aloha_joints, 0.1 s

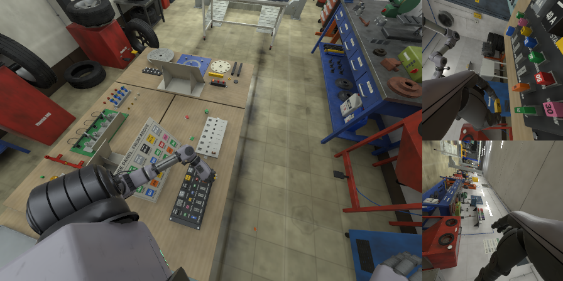R joints -11 52 135 154 46 -163, 509 -376 1269, 72 -62 -30, 67 53 52, 96, tips 15 -12 123, 26 105 124, 5 106 125, -16 106 122, -40 102 103. L joints -15 24 101 84 -73 -132, 347 215 936, 54 -39 -75, 40 90 -18, 12, tips 12 -28 124, 22 -66 126, 5 -44 66, -12 -42 58, -28 -39 53. Torso joints 667. Base. Camera 201 51 1763, 31 38 -87, 78 -63 0
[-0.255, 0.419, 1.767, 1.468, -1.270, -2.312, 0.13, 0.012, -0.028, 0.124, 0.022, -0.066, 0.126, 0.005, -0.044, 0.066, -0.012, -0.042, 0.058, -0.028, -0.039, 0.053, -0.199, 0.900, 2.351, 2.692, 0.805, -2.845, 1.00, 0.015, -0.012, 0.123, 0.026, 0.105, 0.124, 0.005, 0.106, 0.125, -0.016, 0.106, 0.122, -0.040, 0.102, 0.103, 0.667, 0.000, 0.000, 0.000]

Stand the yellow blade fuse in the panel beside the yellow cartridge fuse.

[-0.280, 0.410, 1.821, 1.432, -1.267, -2.121, 0.00, 0.015, -0.039, 0.122, 0.021, -0.055, 0.123, 0.005, -0.044, 0.064, -0.012, -0.043, 0.057, -0.028, -0.040, 0.052, -0.199, 0.901, 2.351, 2.692, 0.806, -2.845, 1.00, 0.015, -0.012, 0.123, 0.026, 0.105, 0.124, 0.005, 0.106, 0.125, -0.016, 0.106, 0.122, -0.040, 0.102, 0.103, 0.667, 0.000, 0.000, 0.000]
